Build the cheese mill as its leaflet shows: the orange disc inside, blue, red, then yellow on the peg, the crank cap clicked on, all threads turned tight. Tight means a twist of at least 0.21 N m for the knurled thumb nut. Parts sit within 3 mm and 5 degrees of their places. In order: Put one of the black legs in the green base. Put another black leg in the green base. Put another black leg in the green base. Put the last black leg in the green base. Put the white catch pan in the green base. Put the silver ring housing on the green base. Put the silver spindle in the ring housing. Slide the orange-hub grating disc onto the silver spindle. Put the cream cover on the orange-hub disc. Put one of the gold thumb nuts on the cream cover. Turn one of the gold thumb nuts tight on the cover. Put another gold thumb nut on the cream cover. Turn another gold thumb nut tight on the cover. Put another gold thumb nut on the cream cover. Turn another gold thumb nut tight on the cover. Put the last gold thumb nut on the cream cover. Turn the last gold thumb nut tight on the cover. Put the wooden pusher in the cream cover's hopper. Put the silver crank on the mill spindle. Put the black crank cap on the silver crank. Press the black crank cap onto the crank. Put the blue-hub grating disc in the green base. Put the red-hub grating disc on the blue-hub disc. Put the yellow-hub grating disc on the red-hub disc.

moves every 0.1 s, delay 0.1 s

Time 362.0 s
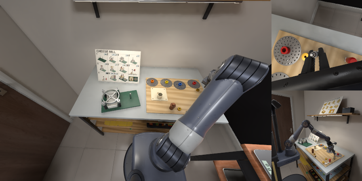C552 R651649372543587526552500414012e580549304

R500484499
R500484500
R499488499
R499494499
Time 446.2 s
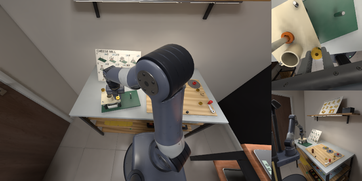C552 R468641339500600500599500511025e515534287

R501507499
R501507500
hold
hold
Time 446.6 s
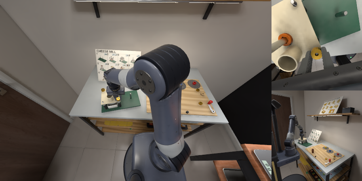C552 R468643340500600500599500511025e514535289

R501501499500524500504
R501501499500547500500
R501501499500555500500
R501501499499556500500
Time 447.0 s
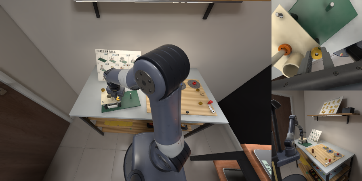C552 R468643340500600500590500457025e514535289

R501501499499555501500
R501501499500555500500
R501500499500556500500
R501500499500555500500
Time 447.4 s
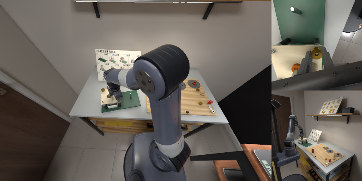C552 R468643340500600500538500408025e514535289

R501500499500554500500
R501500499500555501500
R501500499500556501500
R501500499500554500500
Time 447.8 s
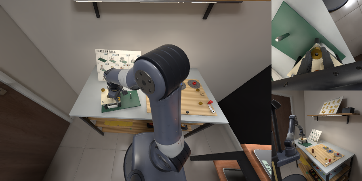C552 R468643340500600500447500415025e514535289

R501500499500554500500
R501500499500554501500
R501500499500556501500
R501500499500555500500
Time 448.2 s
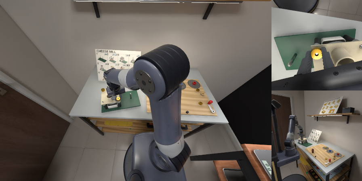C552 R468644340500600500402500482025e514535289

R501500499499554500500
R501500499500555501500
R501500499500555501500
R501499499500555501500
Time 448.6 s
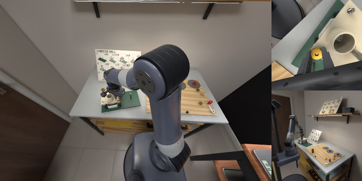C552 R468644340500600500420500561025e514535289

R501499499500555500500
R501499499500555500500
R501499499500554501500
R501499499500555501500
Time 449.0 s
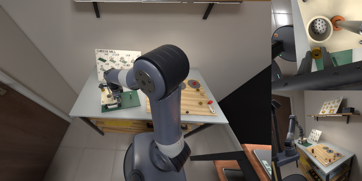C552 R468644340500600500481500598025e514535289

R501499499500554500500
R501499499500551500500
R501499499500532501500
hold
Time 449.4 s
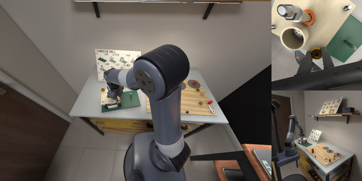C552 R468644340500600500556500583025e514535289

R501499499500502500500
hold
hold
R501499499500476500510
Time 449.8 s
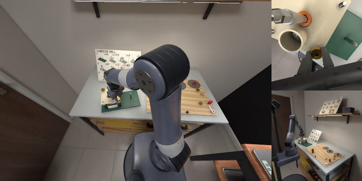C552 R468644340500600500558500581025e514535289

R501499499500453500508
R501499500500446500500
R501500500500445500500
R501500500500445500500
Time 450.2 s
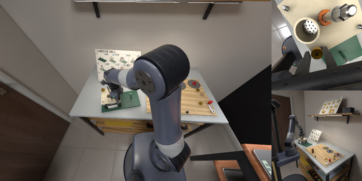C552 R468644340500600500496500600033e514535289

R501499499500445500500
R501499499500445500500
R501499500500445500500
R501500500500446500500
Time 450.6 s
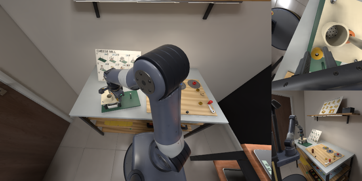C552 R468644340500600500417500555033e514535289

R502500500500446500500
R502499499500447500500
R501499499500446500500
R501499500500445500500
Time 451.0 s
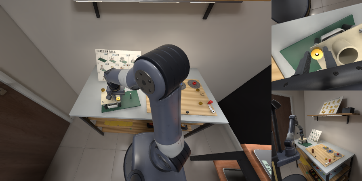C552 R468644340500600500401500487033e514535289

R501499500500445500500
R501499500500445500500
R501500499500445500500
R501500499500444500500
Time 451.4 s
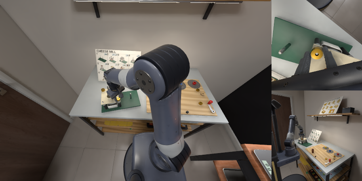C552 R468643340500600500443500418033e514535289

R501499499500445500500
R501499500500445500500
R501499500500446500500
R501500500500445500500
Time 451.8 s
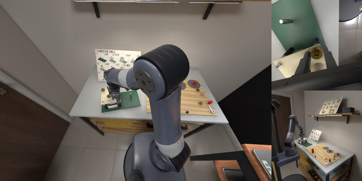C552 R468644340500600500523500403033e514535289

R501500500500445500500
R501499500500445501500
R501499499500445501500
R501499499501445500500
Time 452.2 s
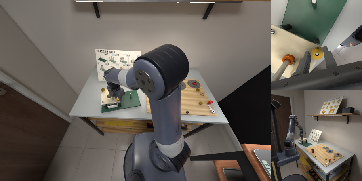C552 R468644340500600499588500452033e514535289

R501499499501445500500
R501499500500445500500
R501500500500453500487
R501500500500491500500
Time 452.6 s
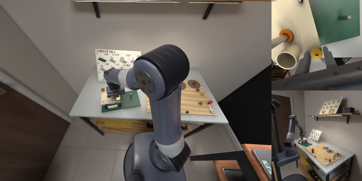C552 R468644340500600500595500531033e514535289

R501500499500533500500
R501499499500551500500
R501499499500554500500
R501499499500554500500
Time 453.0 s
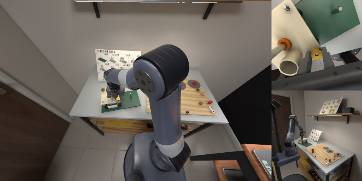C552 R468644340500600500597500476027e514535289

R501499499500555500490
R501499499500556500500
R501499499500554501500
R501499499500554501500
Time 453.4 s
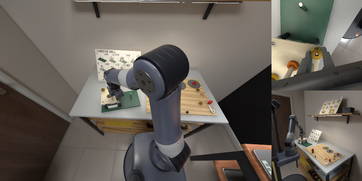C552 R468644340500600500556500417026e514535289

R501499500500555500500
R501499500500554500500
R501499500500555500500
R501499500500555500500
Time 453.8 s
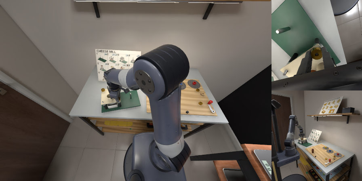C552 R468644340500600500467500406026e514535289

R501499500500555500500
R501499500500555501500
R501499500500556501500
R501499500500556500500
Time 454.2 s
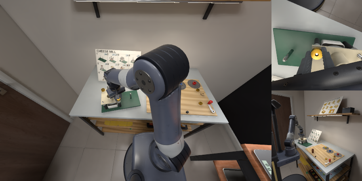C552 R468644340500600500408500461026e514535289

R501499500500555500500
R501499500500555500500
R501499500500554500500
R501499500500555500500
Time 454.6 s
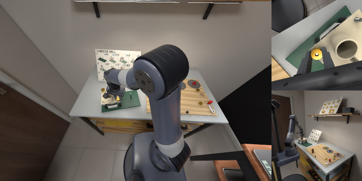C552 R468644340500600500405500533026e514535289

R501499500500554500500
R501499500500555500500
R501499500500555500500
R501499500500556500500
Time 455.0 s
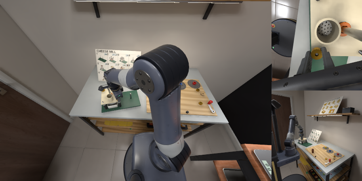C552 R468644340500600500460500592026e514535289

R502499500500556500500
R502499500500554500500
R502499500500551500500
R501499500500531500500
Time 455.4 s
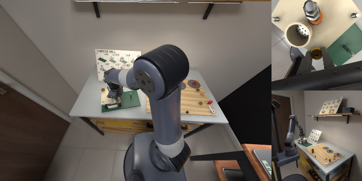C552 R468644340500600500549500587026e514535289

R501499499500511500500
hold
hold
R501499500500477500510
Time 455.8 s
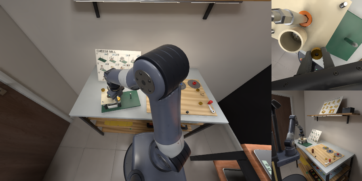C552 R468644340500600500557500582026e514535289

R501499500500454500507
R502499500500447500500
R502500499500446500500
R501500499500444500500
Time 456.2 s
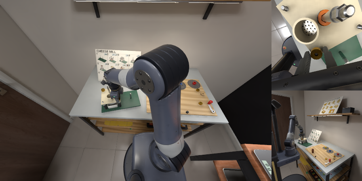C552 R468644340500600500485500599033e514535289

R501499499500446500500
R501499499500447500500
R501499499500445500500
R501500500500445500500
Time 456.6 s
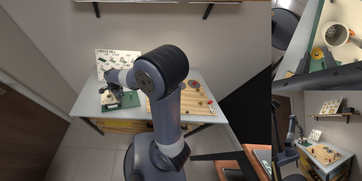C552 R468644340500600500423500564033e514535289

R501500500500445500500
R501499500500446500500
R501499499500445500500
R501499499500446501500
